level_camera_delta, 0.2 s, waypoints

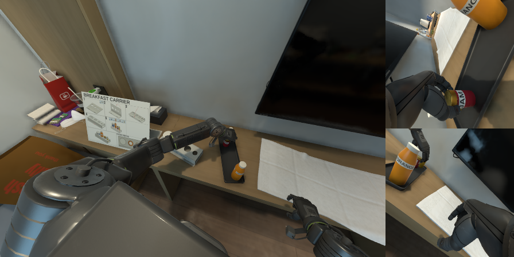R 376 578 111, 7 98 19, 35 -21 91, 27, tips 12 12 105, 12 67 106, 5 37 62, -8 34 55, -18 33 50. L 200 595 452, 9 88 46, -98 0 19, 30, tips 13 -19 104, 18 -62 105, 3 -62 105, -10 -57 102, -23 -58 92. Base. Camera 657, 0 74 67, 100 0 0

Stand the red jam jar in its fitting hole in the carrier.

R500500500500500500501t500500500m500500499r500500499l500500500 L500493500500500500485t501482495i499513497m501508498r500502500l500501500 B500500500
